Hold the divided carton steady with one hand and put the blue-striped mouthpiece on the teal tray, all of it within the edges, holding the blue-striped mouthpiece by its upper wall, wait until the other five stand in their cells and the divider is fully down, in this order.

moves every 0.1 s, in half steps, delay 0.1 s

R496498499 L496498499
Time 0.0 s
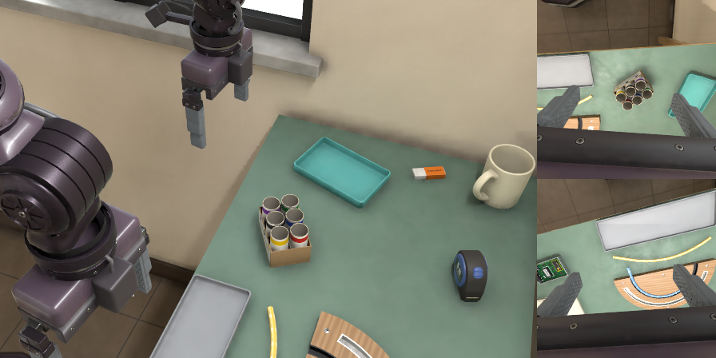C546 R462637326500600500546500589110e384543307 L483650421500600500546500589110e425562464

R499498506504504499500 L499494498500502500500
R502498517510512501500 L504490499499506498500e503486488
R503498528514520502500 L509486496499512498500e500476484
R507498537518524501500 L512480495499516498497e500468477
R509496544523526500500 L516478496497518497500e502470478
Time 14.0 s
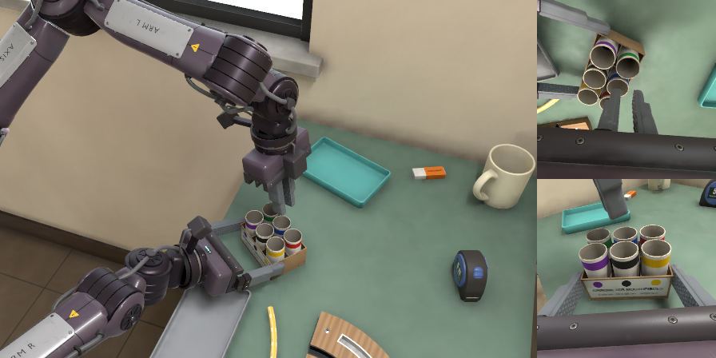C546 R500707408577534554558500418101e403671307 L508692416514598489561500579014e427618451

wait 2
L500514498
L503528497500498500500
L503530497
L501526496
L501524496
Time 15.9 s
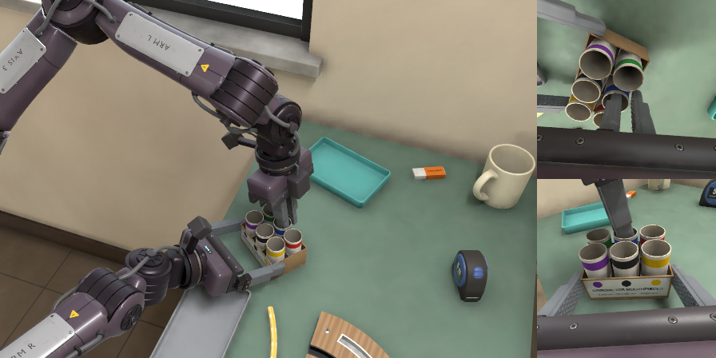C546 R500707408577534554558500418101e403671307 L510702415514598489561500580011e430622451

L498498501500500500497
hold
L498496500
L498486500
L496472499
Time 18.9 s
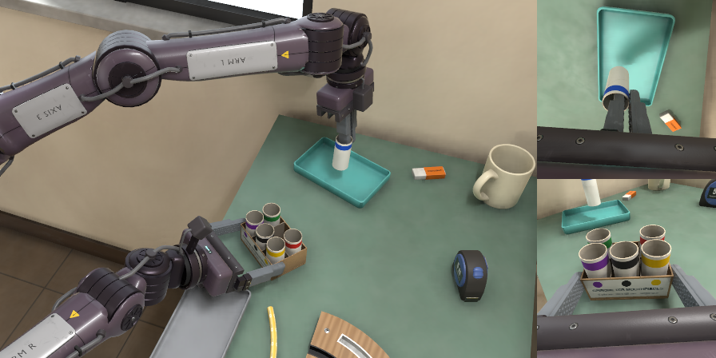C546 R500707408577534554558500418101e403671307 L538692457513599489561501579006e448637433

Le505518505
hold
hold
hold
hold
L493498496
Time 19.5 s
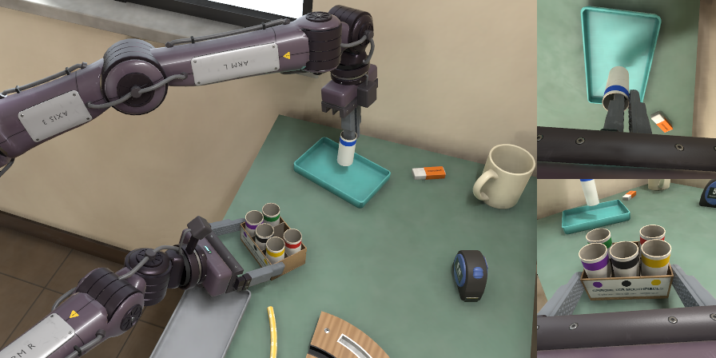C546 R500707408577534554558500418101e403671307 L540693460514598489561500579006e449640434

L491498496
L491498496
hold
hold
L494514499
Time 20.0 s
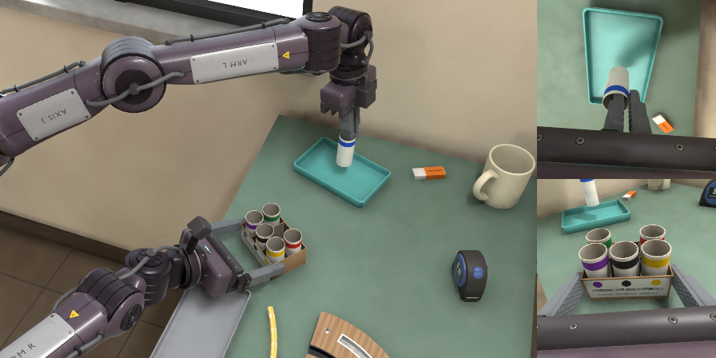C546 R500707408577534554558500418101e403671307 L539693460514598489561500579006e449639434

L494530499e498504508
L494530499e498502510
L494522499e499504506
L494516499e501508504
L494512499500500500510e501508502
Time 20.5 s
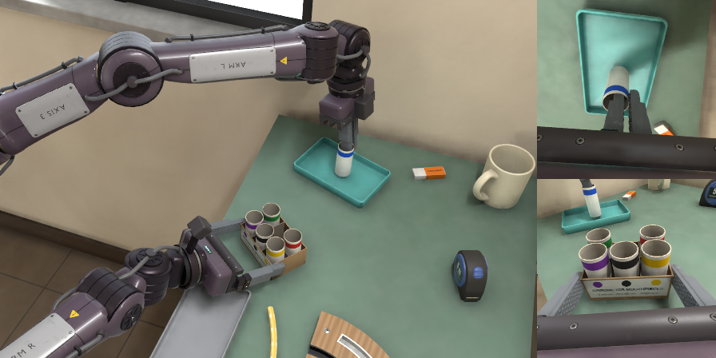C546 R500707408577534554558500418101e403671307 L539700460514599489561500580006e448638436

L495506497500502500509e502508500
Le504510499
hold
hold
hold
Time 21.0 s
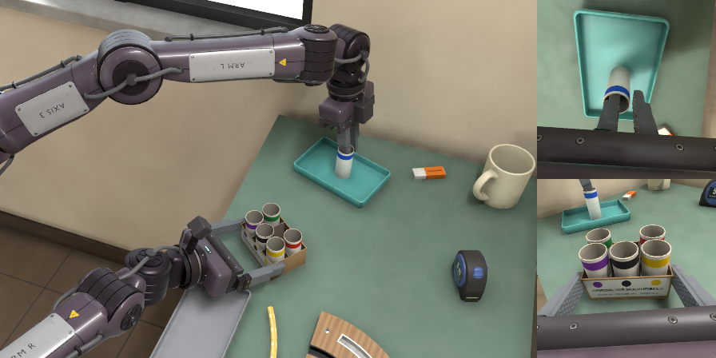C546 R500707408577534554558500418101e403671307 L540702460513599489561500579015e448638437

L494494499
L492486500
L492476500
L492472500
L492470500500500498505
